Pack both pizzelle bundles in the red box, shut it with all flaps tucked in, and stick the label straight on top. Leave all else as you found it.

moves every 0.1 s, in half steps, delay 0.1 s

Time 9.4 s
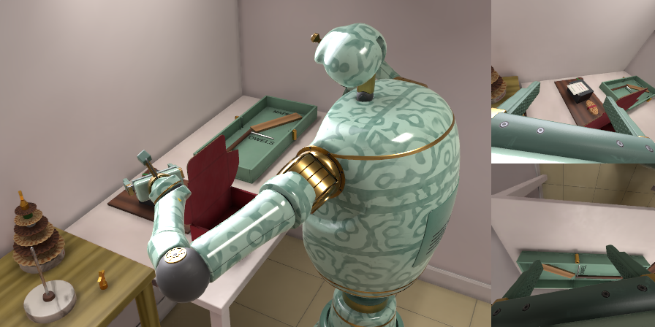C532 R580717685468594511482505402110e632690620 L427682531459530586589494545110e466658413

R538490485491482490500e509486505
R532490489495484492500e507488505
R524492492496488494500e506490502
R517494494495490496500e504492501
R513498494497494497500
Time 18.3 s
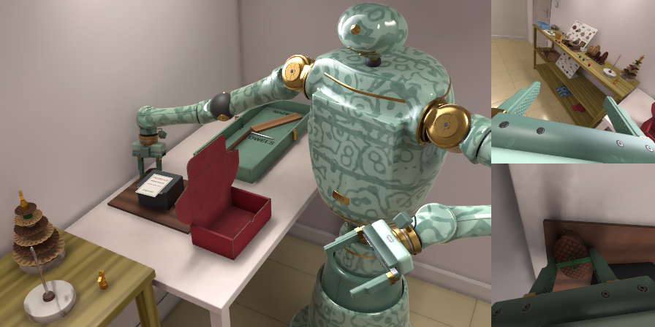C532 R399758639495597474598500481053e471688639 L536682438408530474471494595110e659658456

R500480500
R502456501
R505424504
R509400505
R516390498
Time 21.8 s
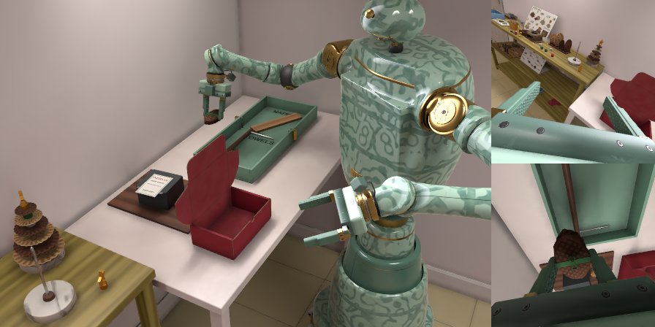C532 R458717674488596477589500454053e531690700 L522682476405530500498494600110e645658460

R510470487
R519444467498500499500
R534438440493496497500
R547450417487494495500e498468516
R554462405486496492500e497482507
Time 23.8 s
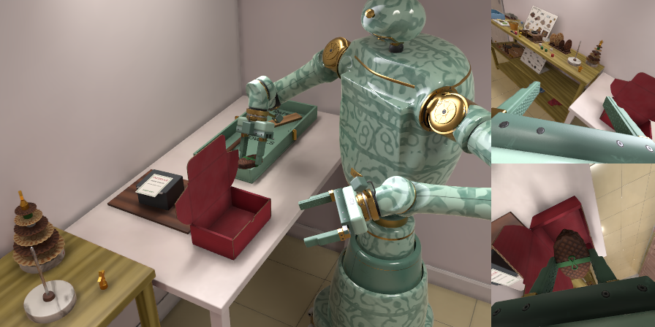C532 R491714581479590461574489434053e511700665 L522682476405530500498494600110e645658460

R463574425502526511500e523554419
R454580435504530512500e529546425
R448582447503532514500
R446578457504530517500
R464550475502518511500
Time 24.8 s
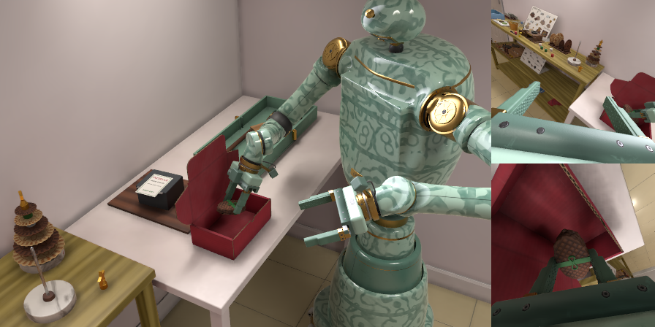C532 R477739563460589476553501415053e517710644 L522682476405530500498494600110e645658460

R484568492523502475500
R487564495522500476500
R491554496514500486500
R493544495504500495500
R494536498
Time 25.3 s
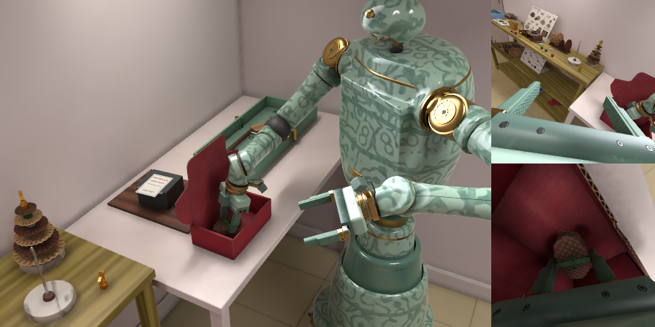C532 R473756561475596491552505415053e516708632 L522682476405530500498494600110e645658460

R496526500500500500516
R498512499
R500502500
hold
hold
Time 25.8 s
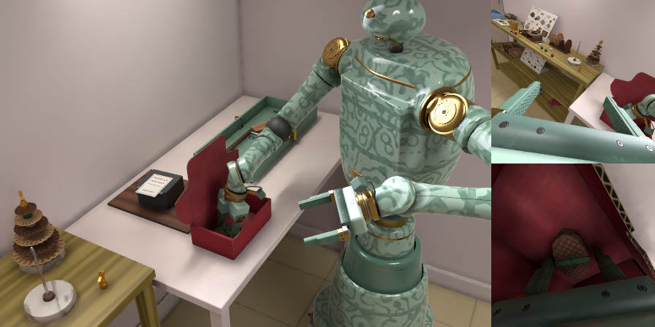C532 R472759561475596491553505415069e516709632 L522682476405530500498494600110e645658460

hold
R515460512498496499514
R530420522498492499500
R534412528497480501500
R533422530496468500500e486490553
R534430535496462499500
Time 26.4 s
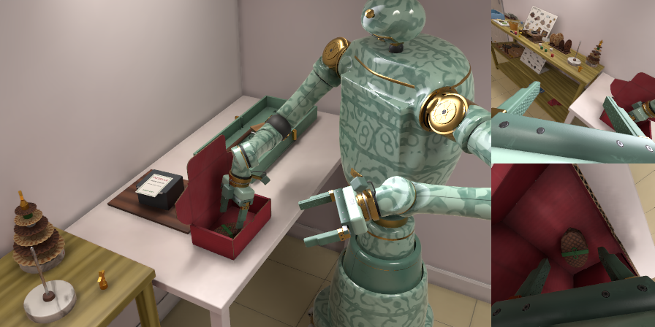C532 R478745566476596486561504421083e515708641 L522682476405530500499494600110e645658460

R537432538496462499500
R540432541496462499500
R539432543496460500500
R540434546496460500500
R539436548498462499500
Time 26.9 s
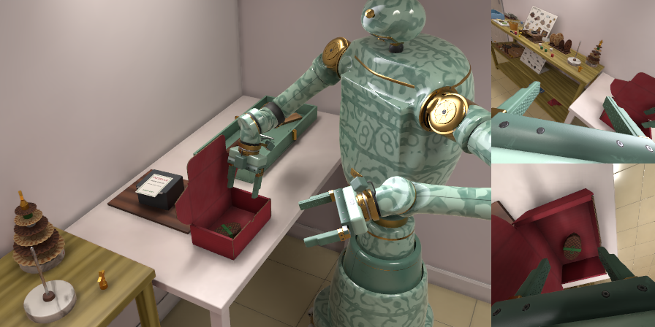C532 R489725578483595474587501450083e511703657 L522682476405530500499494600110e645658460

R538436551498462499500
R531436557497460501500e489462560
R524438565497460501500e498462566
R516442570500460500500e502458567
R498448577500460500500
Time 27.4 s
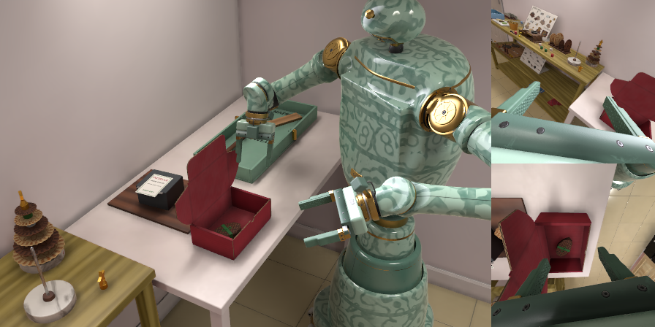C532 R496711592491594468598502480083e509692674 L522682476405530500499494600110e645658460

R482460579499462502500
R467472579499462502500e524474559
R451484575501460503500e522484543
R438500566502460501500e514496520
R427514555502462501500e503506499
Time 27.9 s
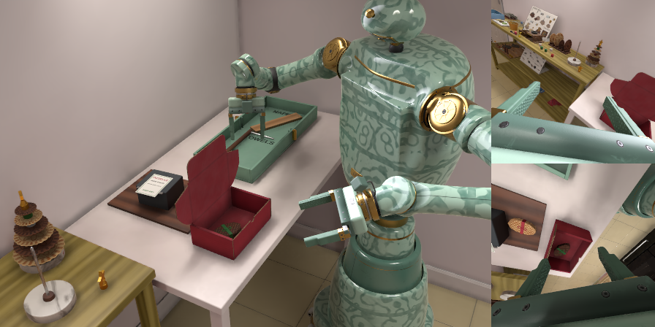C532 R486703613503594467598504520083e514686687 L522682476405530500498494600110e645657460

R419528531501462503500
R417540509503462503500
R422552487503462503500e468518434
R428558470505462504500e464512426
R432560459505462504500e464510415
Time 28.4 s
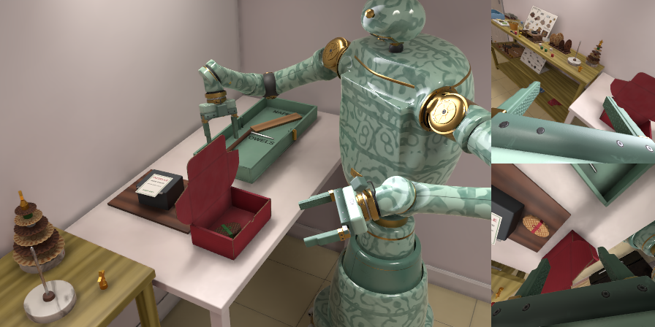C532 R467713616512595471587504550083e508690674 L522682476405530500498494600110e645658460

R435562451506462502500e466508405
R438566450506464502500e469504398
R440568451506464502500
R447574454507466503500
R456576459507472503500
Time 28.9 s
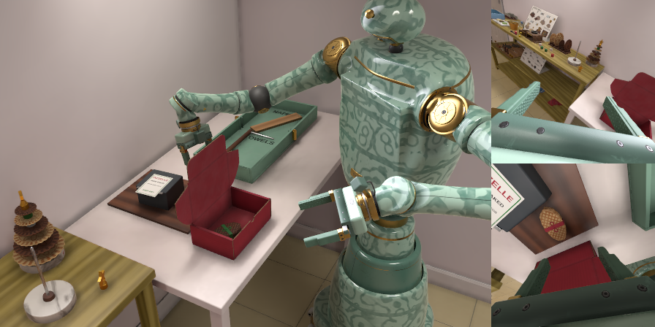C532 R448732602522596482562501578083e500690646 L522682476405530500498494600110e645658460

R475550475505484504500
hold
R498500499
R500500500499500502500
hold
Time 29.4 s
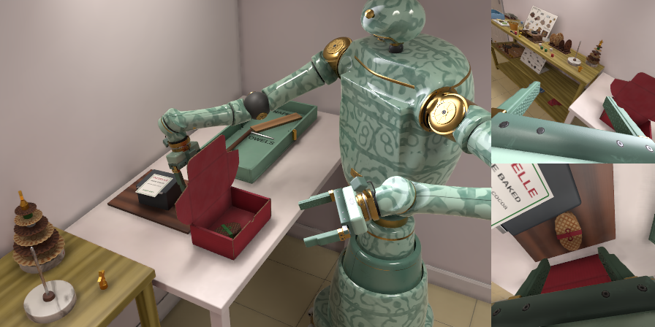C532 R445739599521597485557500582083e499688638 L522682476405530500498494600110e645658460

hold
R500534500
R502570501
R502576501
R499560502502500501497
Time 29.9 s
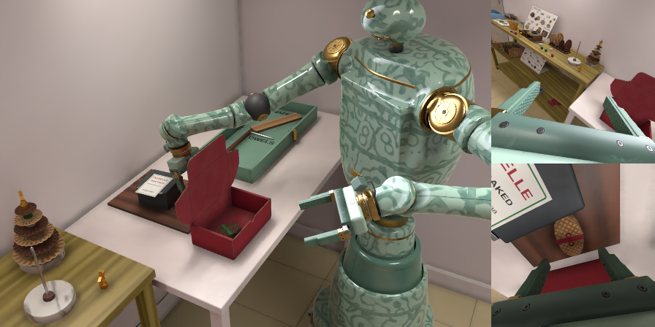C532 R445748599522596485556500583083e500689635 L522682476405530500498494600110e645658460

R500544500
R500532500499500502497
R500516500
R499506502500500500497
hold
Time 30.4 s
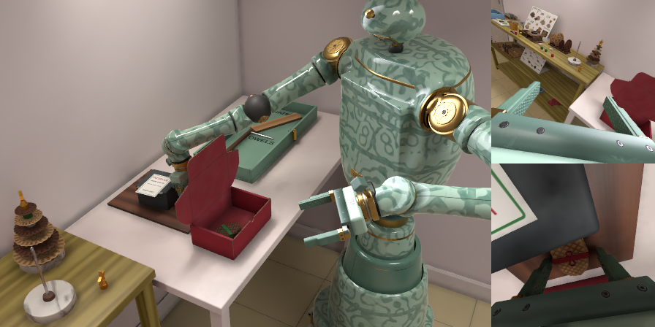C532 R445758599521597485556500583074e499687631 L522682476405530500498494600110e645658460

R500498500500500500497
hold
R502498501500500500497
hold
R500500500500500500497
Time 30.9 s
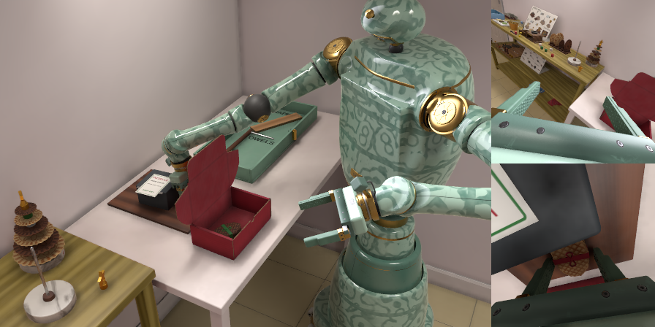C532 R445758599522597485556500583068e499687631 L522682476405530500498494600110e645658460

hold
R500498500500500500497
hold
R502498501500500500497
R502500501
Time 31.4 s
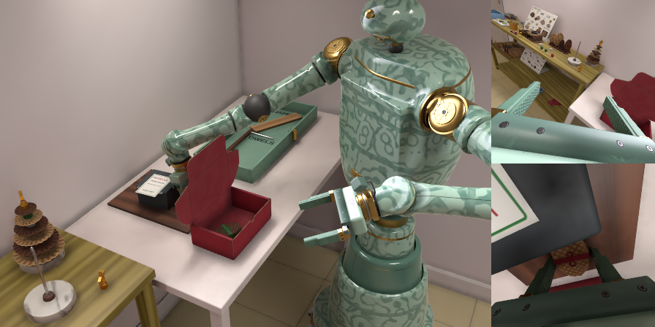C532 R445758599522597485556500583059e499687631 L522682476405530500498494600110e645658460

R500500500500500500497
hold
R500498500499500502497
hold
R501500503500500500500
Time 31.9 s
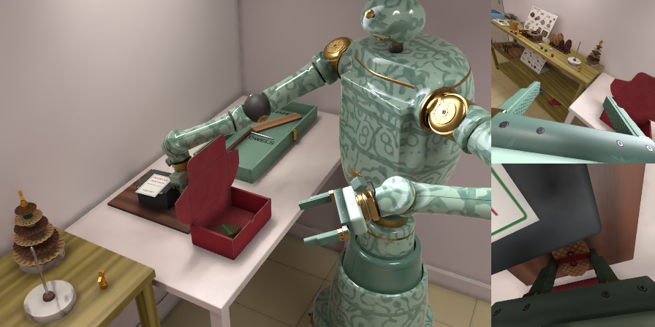C532 R445758599521597485556500583055e500688632 L522682476405530500498494600110e645658460

R502500501500500500497
hold
hold
hold
R498466499 L494504500510492495460
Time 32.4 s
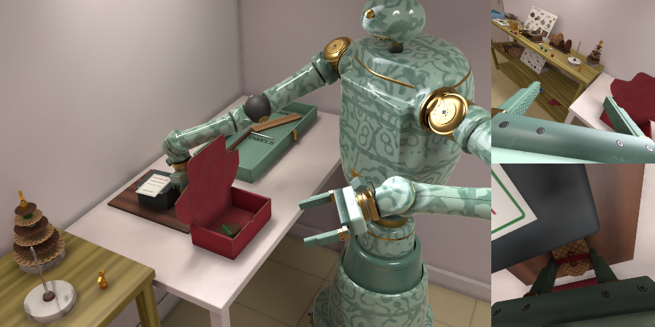C532 R445758599521597485556500583054e500688632 L522682476405530500498494600110e645658460

R497432497500502500500 L485508501523484492460
R497410490497510501500 L480510501527482491460
R498402484496520500500 L482510502527480491473
R495400481495528502500 L484512502525480490500
R492402476493534502500 L484514502525480490500
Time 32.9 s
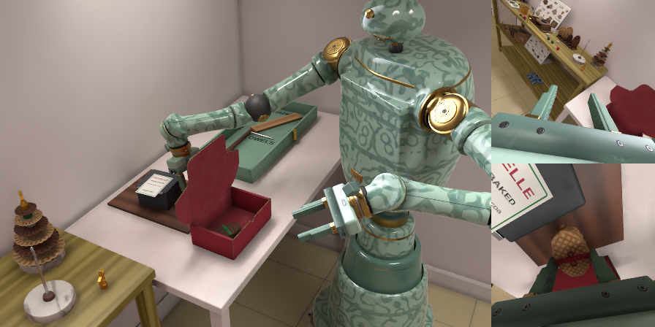C532 R444738597518597481564503577054e500689638 L518684476407537494483474595050e637666459

R491404473490536503500 L484516502525480490500
R492404471490536503500 L485514505525480490500
R491406469491536501500 L487518506525480490500
R490406464491538501500 L490520505525480490500
R491408462491538501500 L493522506525480490500
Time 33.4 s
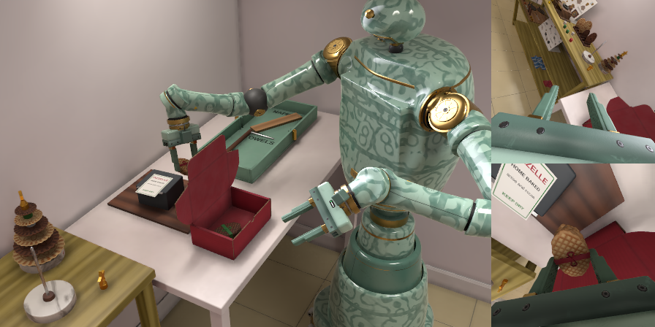C532 R442713589507595469586510550054e497683640 L513689477413548487464455582050e628673459

R494408461491536501500 L496522509525480490500
R499408459492536499500 L500524511525478490500
R505410455492536499500 L503524510525478490500
R514416447489538500500 L507524509525478490500
R525424441489538500500 L511524511525480490500
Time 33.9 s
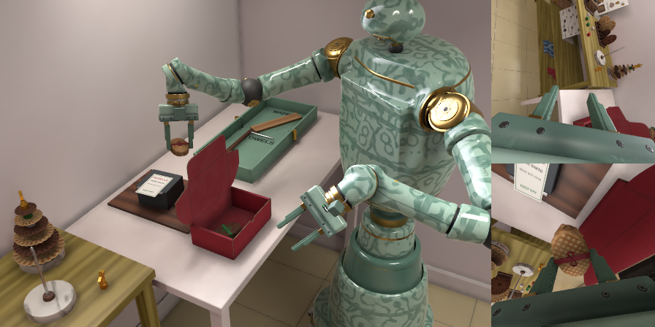C532 R442687576493592461598513514054e493674637 L513696480422560484443441558050e622678461

R542438437492536499500 L515524512526482489500
R554454433492536499500 L516524515527484487500
R564478435492538499500e505508481 L518522515527486485500
R571498440493538497500e508518479 L519520516527488485500
R574524447493536497500e511530483 L523518518527488485500
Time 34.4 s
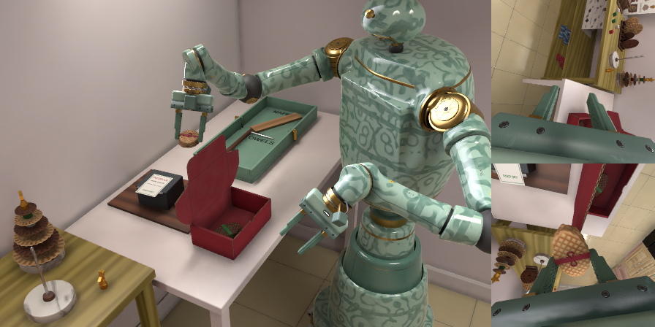C532 R455677560481589458598513482054e493673633 L517702483431571489430438535050e620678461

R570548458493536497500 L525518518527486485500
R558568473493538497500 L524516520527486485500
R545584490493538497500 L526514521527488485500
R533594502494536498500 L526512521527488485500
R526596510495536496500e536568518 L528512522529488486500
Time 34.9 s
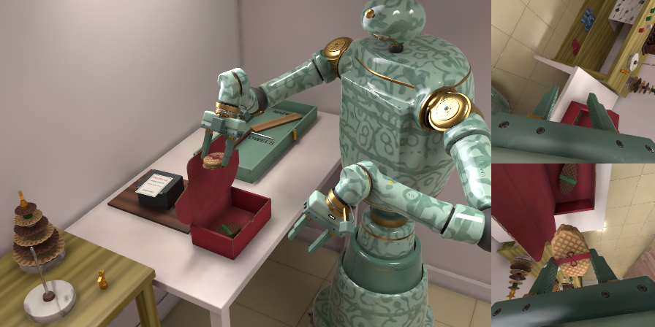C532 R470694552469587461586508449054e499687634 L523707488442581501419442511050e621677460

R519600518495536496500e540568520 L530512522529486486500
R515600523495536496500 L530510522527486485500
R511600528495536496500 L530508522527486485500
R507602531497538497500 L532508523529486486500
R505600532497538497500 L534506524528486487500
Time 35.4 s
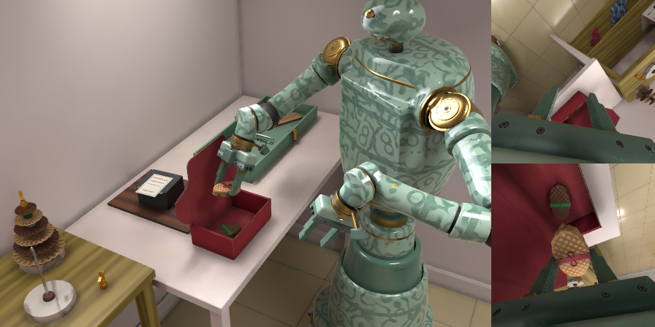C532 R474723559459586471561502421054e510703641 L532710495453586518412456483050e625674459

R504592529497534497500 L532504523526488489500
R503558520498522499500 L522502515518492492500
R501520509
L500500500500500500500
hold
